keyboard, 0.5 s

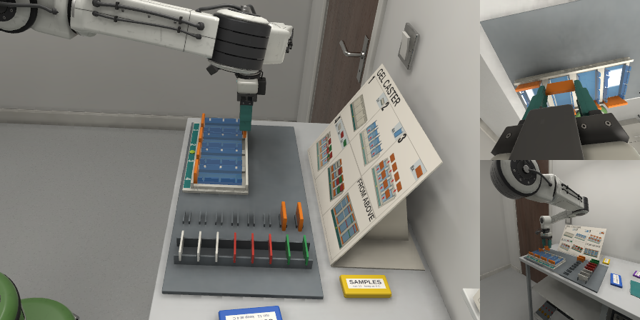R 42 606 1063, 0 100 -7, 0 -7 -100, 55. Base. Camera 707, 3 57 82, 100 -5 0

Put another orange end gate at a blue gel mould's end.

> a2 f23 x6
